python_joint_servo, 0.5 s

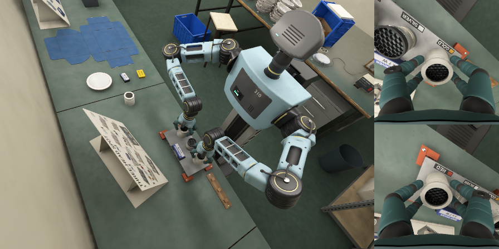R joints 68 39 -90 124 -113 88 147, 338 -88 86, 0 0 -100, -47 88 0, 48, tips 19 -32 130, 19 33 131, -19 33 131, -19 -32 131. L joints 97 33 -119 124 -100 66 -143, 338 86 87, 1 0 -100, -58 82 0, 47, tips 19 32 130, 19 -31 131, -19 -31 131, -19 33 131. Torso joints 730. Base. Camera 720 264 944, -40 -36 -84, -85 50 19
right.servo_j([1.183, 0.686, -1.579, 2.159, -1.964, 1.527, 2.565])
right.gripper.move(0.048)
right.move_thumb(0.019, -0.032, 0.130)
right.move_index(0.019, 0.033, 0.131)
right.move_middle(-0.019, 0.033, 0.131)
right.move_ring(-0.019, -0.032, 0.131)
left.servo_j([1.695, 0.568, -2.073, 2.161, -1.740, 1.156, -2.494])
left.gripper.move(0.047)
left.move_thumb(0.019, 0.032, 0.130)
left.move_index(0.019, -0.031, 0.131)
left.move_middle(-0.019, -0.031, 0.131)
left.move_ring(-0.019, 0.033, 0.131)
torso.move(0.730)
base.move(0.000, 0.000, 0.000)

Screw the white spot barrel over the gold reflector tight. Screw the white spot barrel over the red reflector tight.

right.servo_j([1.307, 0.684, -1.700, 2.167, -1.916, 1.442, 1.389])
right.gripper.move(0.050)
right.move_thumb(0.018, -0.033, 0.130)
right.move_middle(-0.019, 0.032, 0.131)
left.servo_j([1.639, 0.598, -2.016, 2.162, -1.764, 1.204, -1.300])
left.move_thumb(0.019, 0.033, 0.131)
